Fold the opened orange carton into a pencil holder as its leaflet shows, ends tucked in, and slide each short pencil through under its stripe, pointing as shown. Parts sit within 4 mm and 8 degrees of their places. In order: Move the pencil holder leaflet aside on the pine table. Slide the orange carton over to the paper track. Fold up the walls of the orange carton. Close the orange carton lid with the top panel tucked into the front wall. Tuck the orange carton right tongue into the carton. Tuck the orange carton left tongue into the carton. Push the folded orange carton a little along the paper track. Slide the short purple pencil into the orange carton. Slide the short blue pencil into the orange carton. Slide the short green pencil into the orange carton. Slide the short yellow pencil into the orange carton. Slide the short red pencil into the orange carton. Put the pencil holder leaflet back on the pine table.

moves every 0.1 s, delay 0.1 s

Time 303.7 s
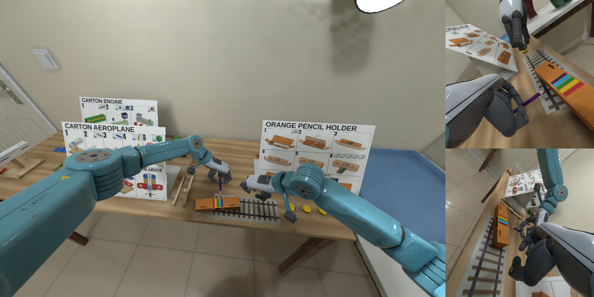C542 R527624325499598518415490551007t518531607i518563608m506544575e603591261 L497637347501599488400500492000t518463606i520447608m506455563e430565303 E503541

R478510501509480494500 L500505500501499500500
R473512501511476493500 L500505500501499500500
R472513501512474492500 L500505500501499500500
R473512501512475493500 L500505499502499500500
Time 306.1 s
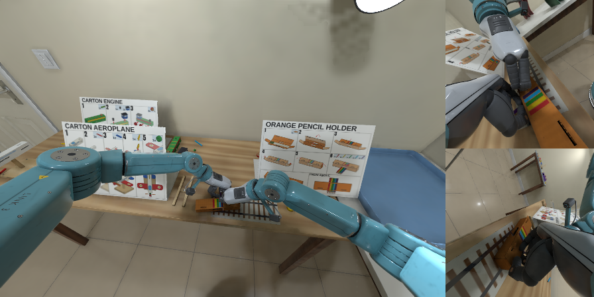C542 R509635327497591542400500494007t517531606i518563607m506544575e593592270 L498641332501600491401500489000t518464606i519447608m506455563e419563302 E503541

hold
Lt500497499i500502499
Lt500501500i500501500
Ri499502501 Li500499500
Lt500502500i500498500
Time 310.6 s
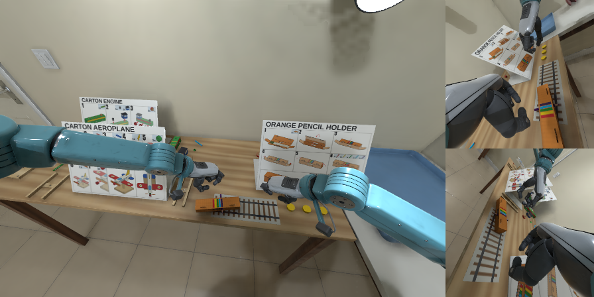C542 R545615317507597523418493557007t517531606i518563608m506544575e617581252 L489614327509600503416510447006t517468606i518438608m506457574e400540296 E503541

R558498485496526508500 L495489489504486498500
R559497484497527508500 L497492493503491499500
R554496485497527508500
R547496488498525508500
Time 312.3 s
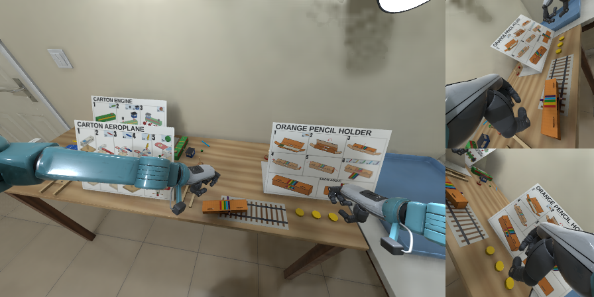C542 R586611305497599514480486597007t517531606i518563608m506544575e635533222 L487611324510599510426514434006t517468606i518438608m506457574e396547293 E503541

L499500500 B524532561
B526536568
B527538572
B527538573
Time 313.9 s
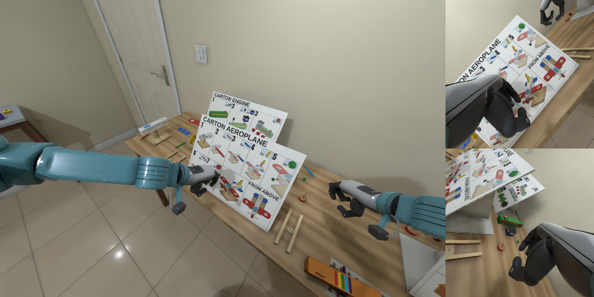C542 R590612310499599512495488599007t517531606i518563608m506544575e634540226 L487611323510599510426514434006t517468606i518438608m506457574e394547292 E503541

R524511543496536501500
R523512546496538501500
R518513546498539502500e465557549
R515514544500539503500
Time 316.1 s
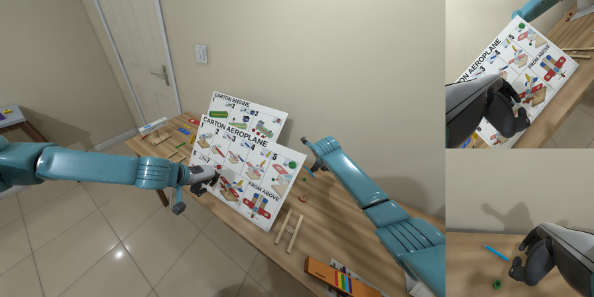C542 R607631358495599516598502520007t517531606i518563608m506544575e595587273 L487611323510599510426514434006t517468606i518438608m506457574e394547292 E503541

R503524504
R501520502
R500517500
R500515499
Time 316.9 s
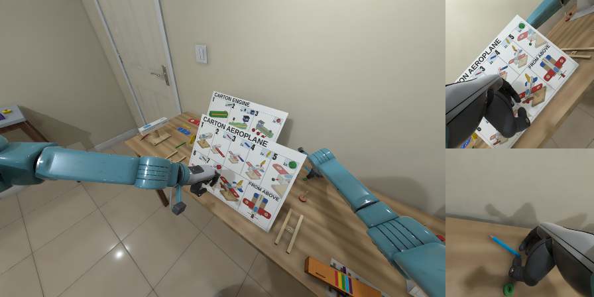C542 R609644360493598516597503524007t517531606i518563608m506544575e593589274 L487611323510599510426514434006t517468606i518438608m506457574e394547292 E503541

hold
Rt501504500i501495500
hold
Ri501495500
Rt500503500i500495500
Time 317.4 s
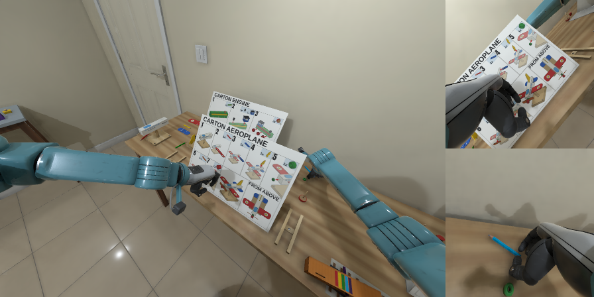C542 R609644360493598516597503524003t518533607i518560608m506544575e593589274 L487611323510599510426514434006t517468606i518438608m506457574e394547292 E503541

Ri501495500
Rt500502500i501495500
Rt500502500i501495500
Rt500499499i500499499
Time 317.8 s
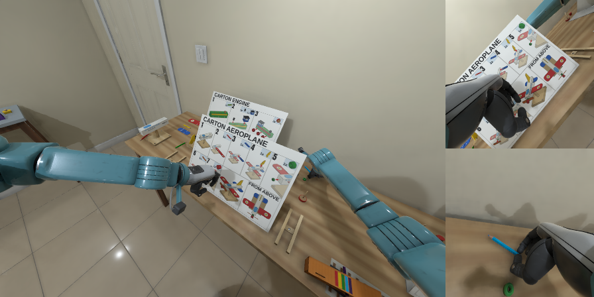C542 R609644360493598516597503524000t518536607i519554608m506544575e593589274 L487611323510599510426514434006t517468606i518438608m506457574e394547292 E503541

Rt500501498i500498498m500500498
Rt500502497i500498497m500500497
R500499500t500504498i500496498m500500497
R500497500m500500497
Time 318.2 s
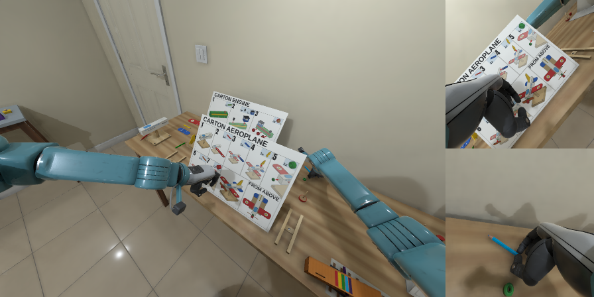C542 R609644360493598516597503524000t518536606i519553608m506544573e593589274 L487611323510599510426514434006t517468606i518438608m506457574e394547292 E503541

R500492500t501505498i501495498m500500497
R500488500t501504499i501496499m500500497
R500482500t500502499i500498499m500500497
R500476500m500500497
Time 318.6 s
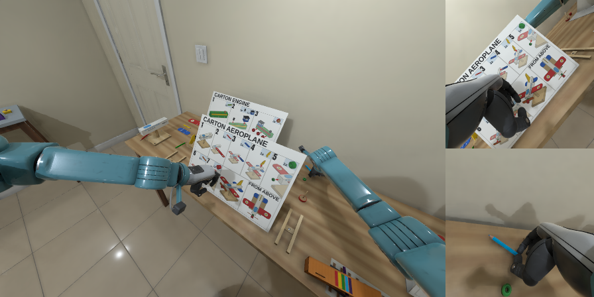C542 R609642360493598516597503524000t518536606i519552608m506544569e594588273 L487611323510599510426514434006t517468606i518438608m506457574e394547292 E503541

R500474500
R500477500
R500484500
R500491500
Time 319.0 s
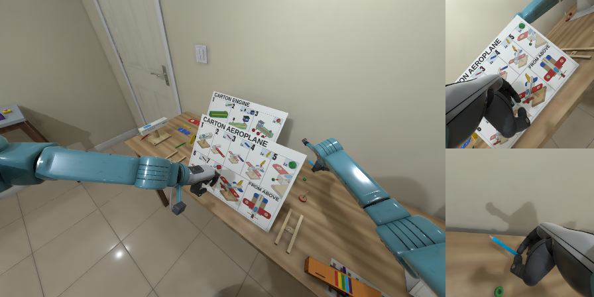C542 R609632360493598516597503524000t518536606i519553608m506544567e596586273 L487611323510599510426514434006t517468606i518438608m506457574e394547292 E503541

hold
hold
hold
R500495491499494499500 L506500496500502500500
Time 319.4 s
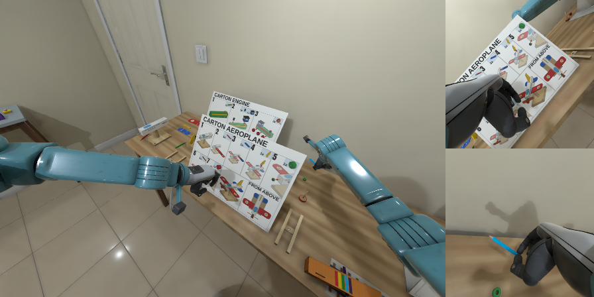C542 R609629360493598516597503524000t518536606i519553608m506544567e596586274 L487611323510599510426514434006t517468606i518438608m506457574e394547292 E503541

R501490480497487498500 L513500492500505501500
R503484467495480496500 L521500488500507501500
R502481459494475495500t500503499e541493461 L526499486500508502500
R499481453493470494500i501497498m500500499 L531500482500510502500
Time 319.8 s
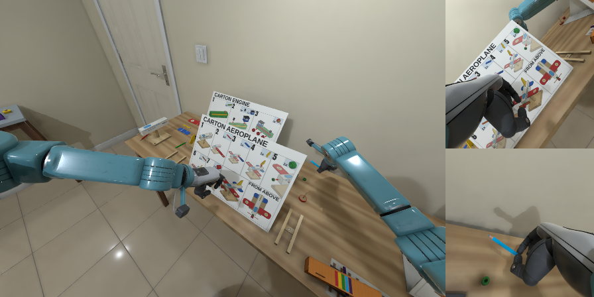C542 R609626353494599511592501539000t518536606i519553608m506544567e604586266 L492611321510599509422514439006t517468606i518438608m506457574e397547295 E503541

R496483450492467494500t501504499i501496498m500501498 L536500479501511502500
R492489455494465495500t501505498i501496497 L539500477501511502500e535500516
R489495463497464498500i501495497m500501498 L540500477501511502500e539496516
R486500468499463500500m500500498 L540500477500511502500
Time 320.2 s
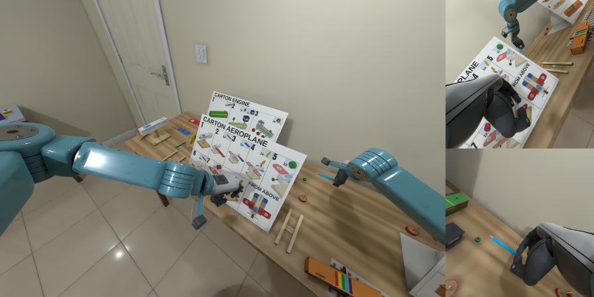C542 R607619333500600501565499576000t518536606i519553608m506545565e621579247 L506611312508599509413511451006t517468606i518438608m506457574e410547301 E503541

R484503469499463501500 L540500477500510501500
R482504470500464501500m500500499 L540499477501510501500
R481506470500464501500 L540500477501511501500
R482508471500464501500 L540501477501511502500
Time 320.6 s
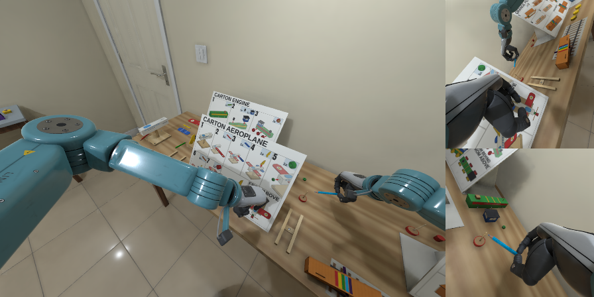C542 R601620320500600500519500598000t518536606i520552608m506545563e631564231 L523611302507599508407509465006t517468606i518438608m506457574e427547306 E503541

R484509473499464501500 L539502478501510502500e543497501
R488510474499464501500 L534504481501509501500e538497499
R491511475499465502500 L529506484501508501500e531501498
R496513477497469504500 L523508486500507501500e524509497
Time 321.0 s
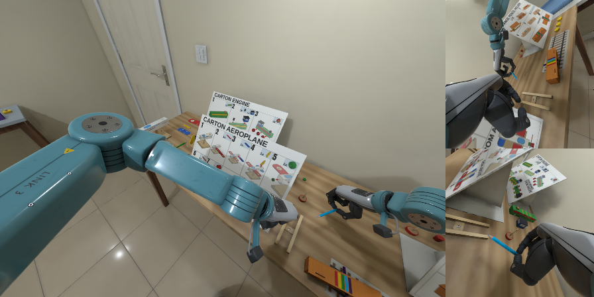C542 R594624308500600499468501595000t518536606i520552608m506545563e634549227 L538612293505599509402507479006t517468606i518438608m506457574e445546307 E503541

R500514479496473505500 L519509488500506500500e517516496
R503516480495474506500 L517512490501505500500e514520495
R505518480494473506500 L517516490501506500500e514524494
R507518482495474506500 L516517490501506501500e514525493
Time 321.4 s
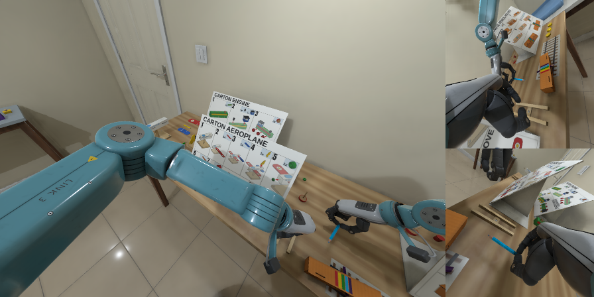C542 R593629299496600493433502574000t518536606i520552608m506545563e634547226 L547616288505599509401506488006t517468606i518438608m506457574e454552305 E503541

R506514486496479505500 L513514492500505501500e511522493
R504509490497485504500 L510510494500503500500e508516494
R502505494498491502500 L505507496501502500500e504512496
R502503498499496500500 L503504498e501510497
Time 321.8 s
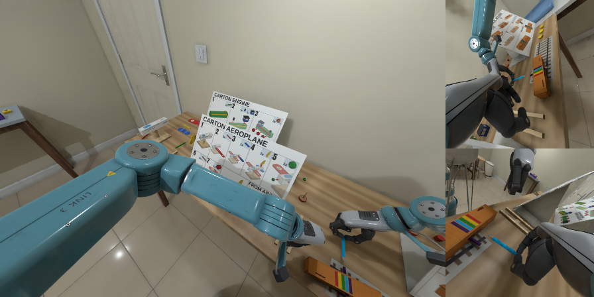C542 R595635292491599486414500550000t518536606i520552608m506545563e633557227 L552622284504600509400505495006t517468606i518438608m506457574e458560302 E503541

Le498510497
hold
R500501499
hold
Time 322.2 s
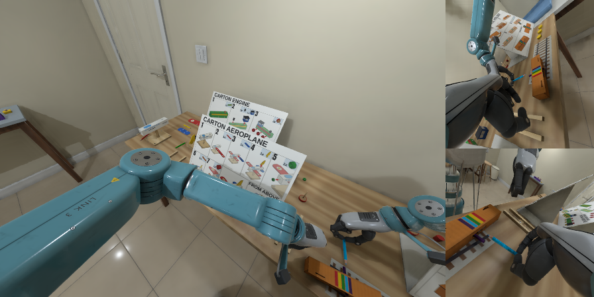C542 R596636292492598484412500547000t518536606i520552608m506545563e632559228 L553623284505599510400505496006t517468606i518438608m506457574e458564301 E503541

hold
hold
R500503501t500503498i500496497 L505503496503506500500e503509497
R499506501t500502499i500498498m500500501 L511507491507512499500e508516492
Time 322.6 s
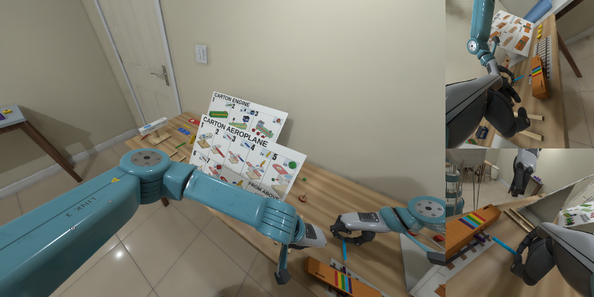C542 R596636291492598484412500547000t518536606i520553608m506545563e632559228 L553623284505599510400505497006t517468606i518438608m506457574e458564301 E503541

R498509501m500500502 L518511486512517499500e514523487
R498509500500499500500m500499503 L522513484515521499500e517525483
R498508498 L523514482516523499500e518524482
R498505497 L521513484516522499500e517520482
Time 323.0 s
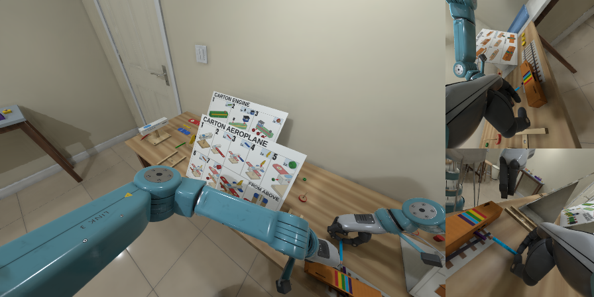C542 R595639292492598484411500546000t518536606i519553608m506544565e632562228 L561628279510596525403504524006t517468606i518438608m506457574e464572296 E503541

R497503496 L516512488513518499500e512517485
R497501495 L511512491509513499500e507515487
R496501494 L506513496e502517488
R497500494 L502513498e499518488
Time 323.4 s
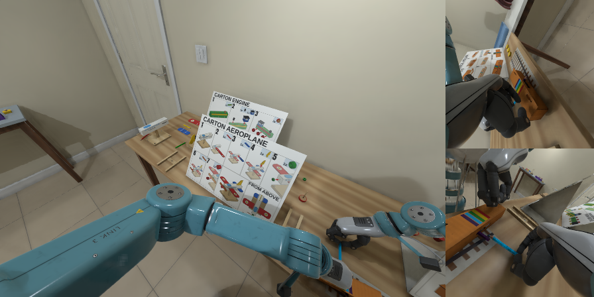C542 R594641290492598484411500546000t518536606i519553608m506544566e632562227 L568633274519591538411500546006t517468606i518438608m506457574e469580289 E503541

R497500494 L500509499500500500500e498512492
R497500494
R495500491
R494500488
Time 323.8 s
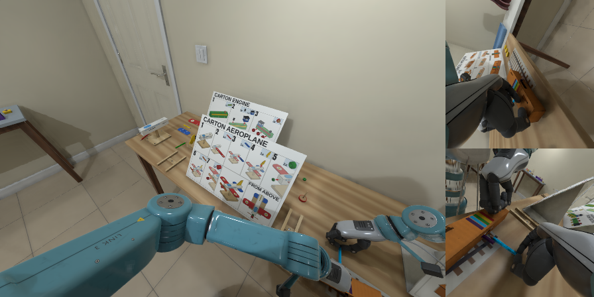C542 R592641287492598484411500546000t518536606i519553608m506544566e632559227 L568635274520591538411500546005t517468606i518439607m506457574e469584286 E503541

R493500487
R494500487
R494500486
R495500486
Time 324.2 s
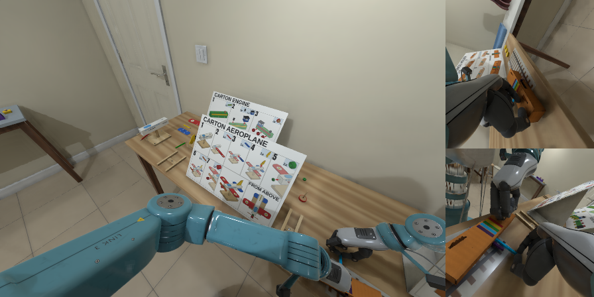C542 R590641282492598484411500547000t518536606i519553608m506544566e633554225 L568635274520591538411500546005t517468606i518439607m506457574e469585286 E503541

R495500486
R496500487
R497500492 Li500499502
hold
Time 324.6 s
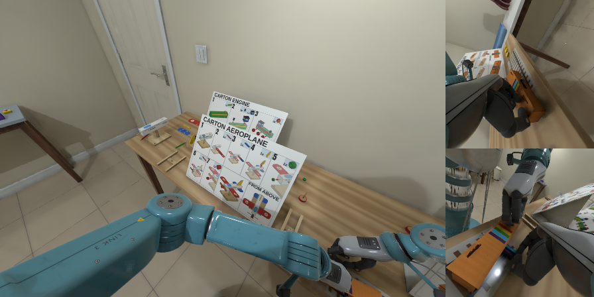C542 R588641276492598484411500547000t518536606i519553608m506544566e634548225 L568635274520591538411500546005t517468606i518439607m506457574e469585286 E503541

hold
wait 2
Rt500501500i500499500 Li499499502
Rt501500500i500499500
Rt500499500i500501500
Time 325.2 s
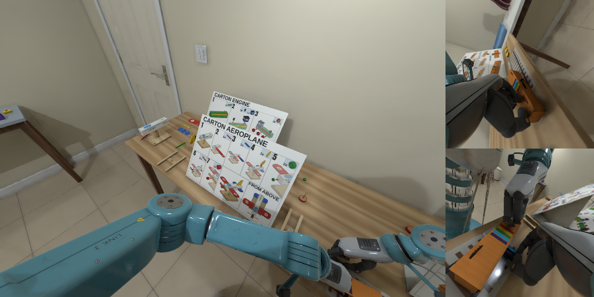C542 R588641276492598484411500547000t518536606i519553608m506544566e634548225 L568635274520591538411500546005t517468606i518439608m506457574e469585286 E503541

Rt500498500i500502500 L499503501i499498502
Rt500497500i500503499
Rt500495501i499507500m500500502
Rt500497500i499507500m500499503
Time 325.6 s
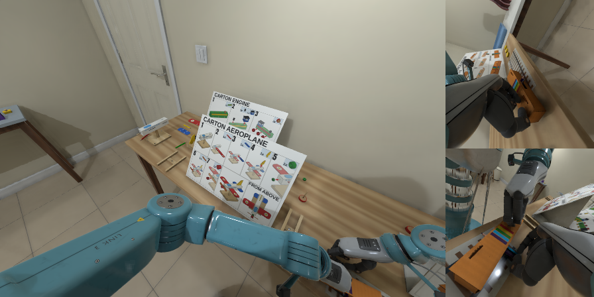C542 R588641276492598484411500547000t518534606i519555608m506544566e634548225 L568635274520591538411500546005t517468606i518439608m506457574e469584286 E503541

Rt499500500m500500506
Rm500500506
Li499497502
R502501503
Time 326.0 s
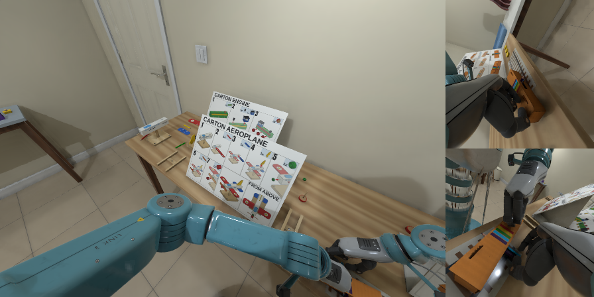C542 R588641276492598484411500547005t518532606i518562608m506543571e634548225 L568635274520591538411500546005t517468606i518439608m506457574e469584286 E503541

R505502509m500500501
R510503510m500500501
R515504503
R513503497
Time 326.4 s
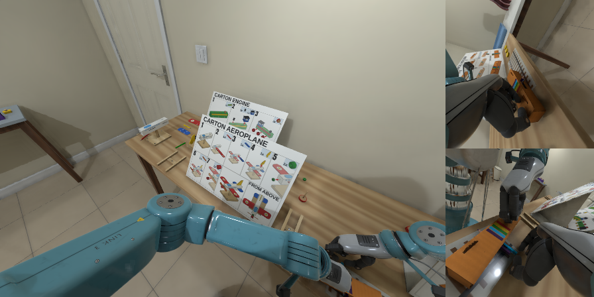C542 R590641279492598484411500547005t517533606i518562608m506543574e634551225 L568635274520591538411500546005t517468606i518439608m506457574e469584286 E503541

R506502494
R500501493
R497500493
R496500494
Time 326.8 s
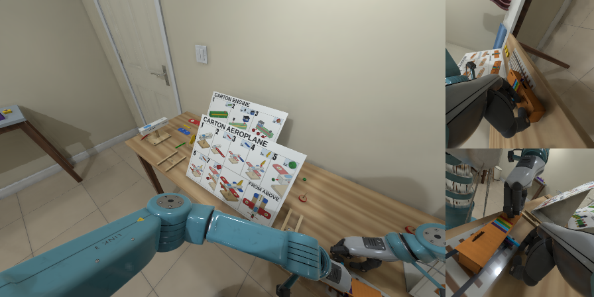C542 R593642277492598484411500546005t517533606i518562608m506543574e634548225 L568635274520591538411500546005t517468606i518439608m506457574e469584286 E503541

R497500494
R498500496
R499500498
R501498501 L500499501i499497502e499503499
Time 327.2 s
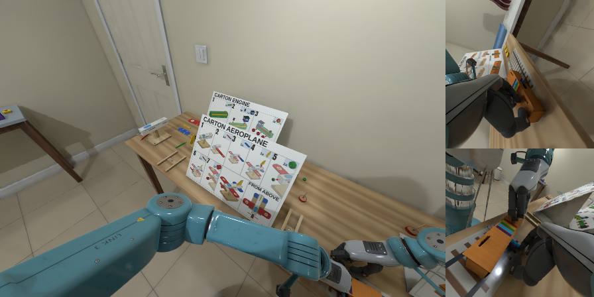C542 R591642274492598484412500547005t517533606i518562608m506543574e634546225 L568635274520591538411500546005t517468606i518438608m506457574e469584286 E503541

R503494506 L500493501e499505497
R504486508 L500485500e499506496
R503478507 L500478499i500501499e499505496
R502479504 L499479500i500502498e500503497
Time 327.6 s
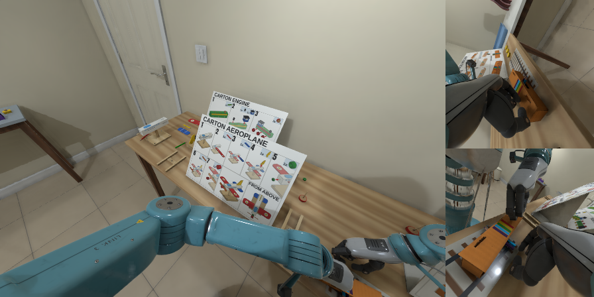C542 R592639276492598484411500547005t517533606i518562608m506543574e634544226 L568632274519591538411500546007t517468606i517436610m506457574e469586285 E503541

R501486502 L500486500
R500494500 L500494500i500502499
hold
Li500501500
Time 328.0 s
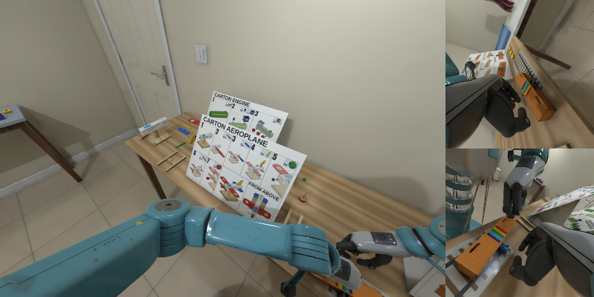C542 R593633277492598484411500547005t517533606i518562608m506543574e634538227 L568626274519591538411500546006t517468606i518437608m506457574e469587285 E503541

hold
hold
R501497500 L492495508495496501500
R501494501 L483489517490490501500
R501492502 L472483528484485502500e474488521
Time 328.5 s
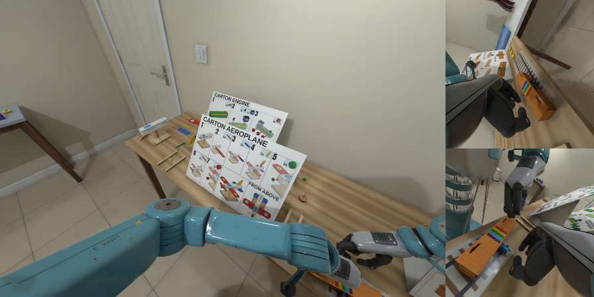C542 R593633277492598484412500547005t517533606i518562608m506543574e634537227 L567625275518592536410500545006t517468606i518438608m506457574e468586285 E503541

R500490502 L465480534480481503500e467474531
R501489502 L459478540477478504500e460467533
R501487503 L455479542476476503500e456478523
R501486505 L451482541484474500500e450492512
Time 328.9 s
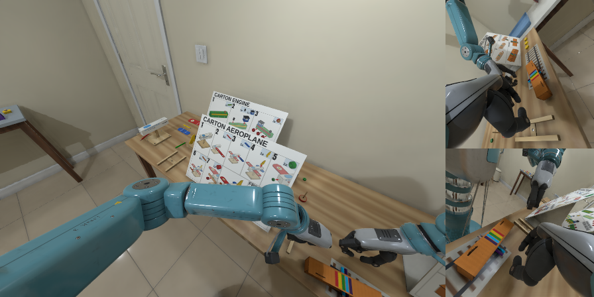C542 R593629278492598484412500547005t517533606i518562608m506543574e634533227 L553617288508599514402505519006t517468606i518438608m506457574e455578296 E503541

R500486507 L449487539494473499500
R500487509501503500500 L447491537500472498500e449508495
R499490510503505501500 L447494537501472498500e451509490
R498492512504508501500 L447496537501473498500
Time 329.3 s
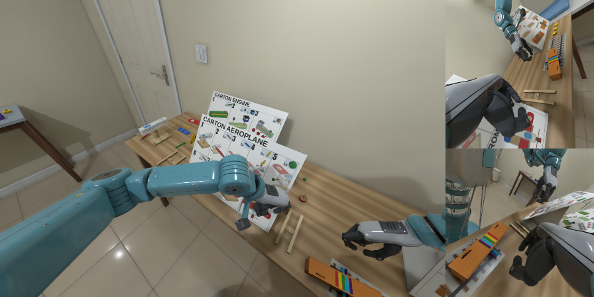C542 R593623281492599485412500548005t517533606i518562608m506543574e633530227 L532611304507600502402507480006t517468606i518438608m506457574e433577298 E503541

R497492514504510501500 L447496538502473499500
R497493516504511500500 L447496537502473499500
R497495516504510500500 L447495537501473498500
R496495517504510501500 L445496535501473498500
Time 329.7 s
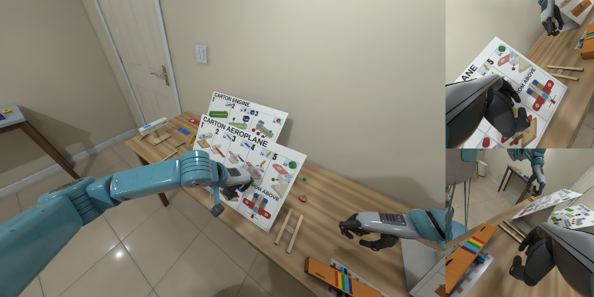C542 R592620287489599492419496559005t517533606i518562608m506543574e633527226 L510609320508599507418511444006t517468606i518438608m506457574e415579293 E503541

R496495517505510501500 L444497532501472499500
R496495517505510501500 L443499525501471499500
R496495517505510500500e500502500 L443499519500471500500e472496483
R495496517504510501500 L442501513499471500500e474495483
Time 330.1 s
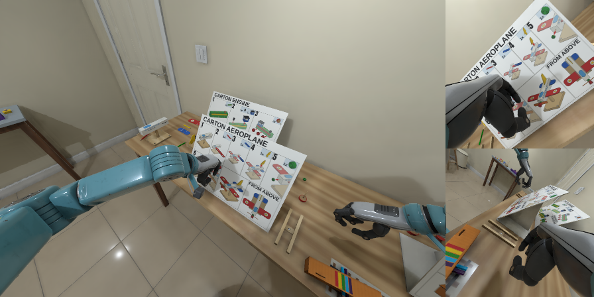C542 R591618294488599500429491570005t517533606i518562608m506543574e633527227 L487608333508599511447514416006t517468606i518438608m506457574e401579286 E503541

R496495517504511501500 L442502509498471500500e476495483
R496495517504511500500 L442503506498471500500e477496482
R496495517505510500500 L442503505498471500500e479495482
R496495517505510501500 L442503505499471500500e481494483
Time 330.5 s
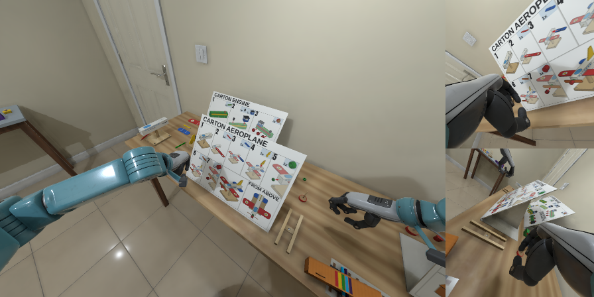C542 R589615301488599507440487579005t517533606i518562608m506543574e632526229 L462608338504599511486512402006t517468606i518438608m506457574e390577279 E503541

R496495517504510501500 L441503505498471501500
R496496517504510500500 L441503505498472501500
R495496516504510500500 L441504505498472500500
R496496515504509501500 L441504504498471500500e487488490
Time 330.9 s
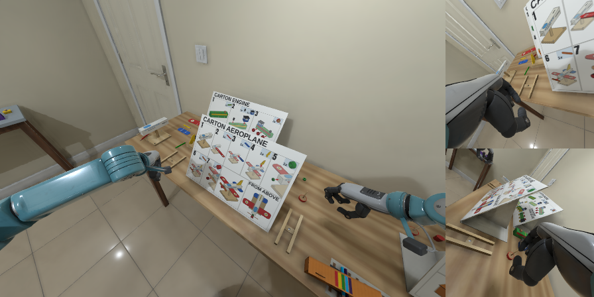C542 R587614309489598515452482586005t517533606i518562608m506543574e630522236 L437610340500600509527509404006t517468606i518438608m506457574e383574272 E503541

R497496513504508501500 L442503504498471500500e489487492
R497496512503507500500 L443502505499472501500e492490494
R497497511503506500500 L444503505499473501500
R497498509503505500500 L451503504499476500500
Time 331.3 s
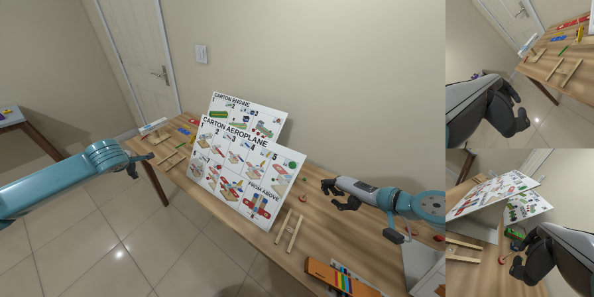C542 R586612315490597521463477590005t517533606i518562608m506543574e628518243 L413611342497600506563507423006t517468606i518438608m506457574e378570268 E503541

R498498507502504500500 L462502503499481500500
R499499504501503500500 L479500501499490500500
hold
hold
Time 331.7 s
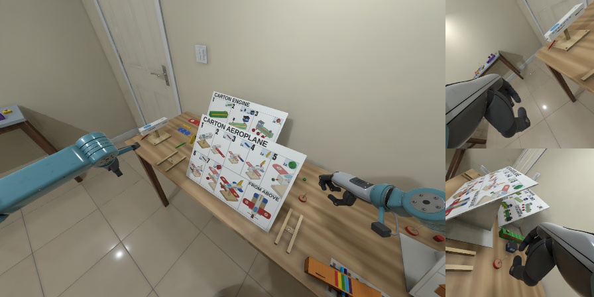C542 R585611318492597524469474591005t517533606i518562608m506543574e626517247 L397612343496600503582505442006t517468606i518438608m506457574e377569267 E503541

hold
hold
B500501499
B503505491
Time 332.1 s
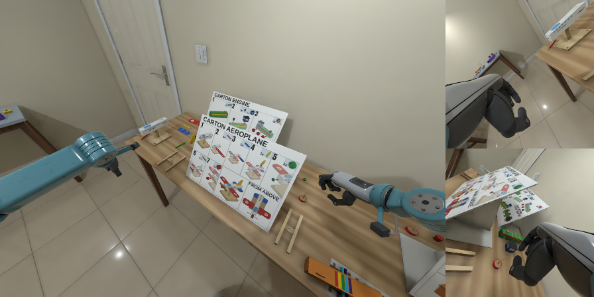C542 R585611318492597525469474591005t517533606i518562608m506543574e626517247 L397612343496600503581505442006t517468606i518438608m506457574e377569267 E503541

B507513477
B512523461
B516531447
B519536438
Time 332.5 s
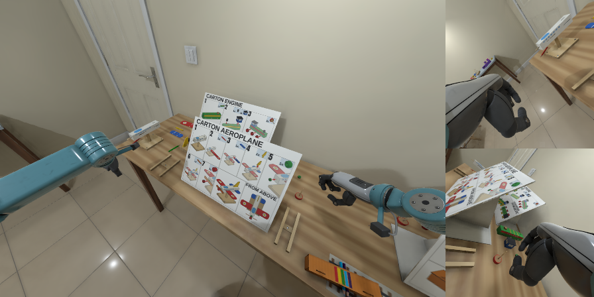C542 R585611318492597525469474591005t517533606i518562608m506543574e627517249 L397612343496600503581505442006t517468606i518438608m506457574e377569263 E503541

B521538433
B521538433
B520535437
B517530445
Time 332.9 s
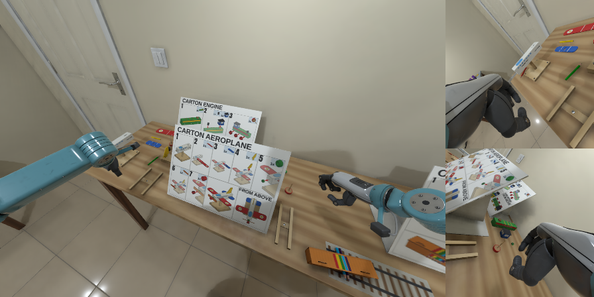C542 R585611318492597525469474591005t517533606i518562608m506543574e627517249 L397612343496600503581505442006t517468606i518438608m506457574e378569263 E503541

B513524457
B508515473
B503506489
hold
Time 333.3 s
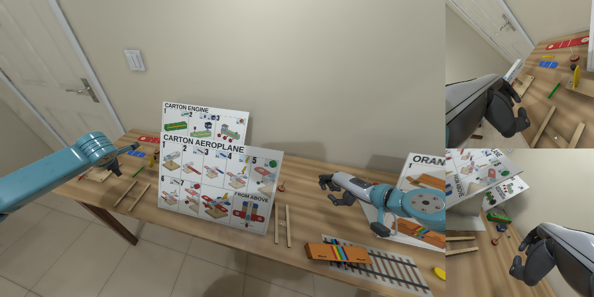C542 R585611318492597525469474591005t517533606i518562608m506543574e627517247 L397612343496600503581505442006t517468606i518438608m506457574e378569266 E503541

hold
hold
hold
hold
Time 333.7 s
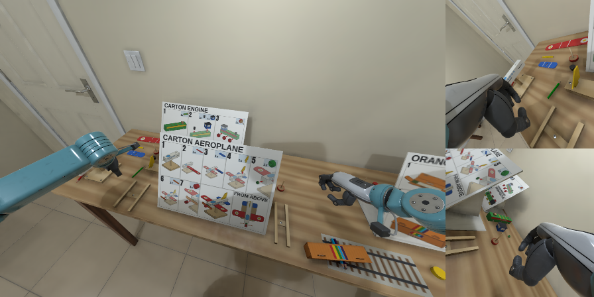C542 R585611318492597525469474591005t517533606i518562608m506543574e626517247 L397612343496600503581505442006t517468606i518438608m506457574e377569267 E503541

L500500500
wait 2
L496509506502496498500
L492518513504491496500
L489526518506487494500
